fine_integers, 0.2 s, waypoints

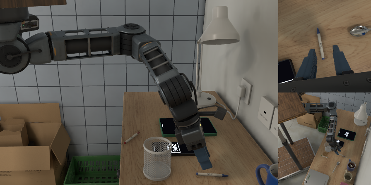R 570 -560 65, 25 -33 -91, -80 -60 0, 36. Camera -7 -845 521, 68 63 -38, 68 -73 0
57028,-56026,6547,25884,-12966,5717,3619

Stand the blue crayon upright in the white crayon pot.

57645,-55456,4875,26007,-12878,5602,2119
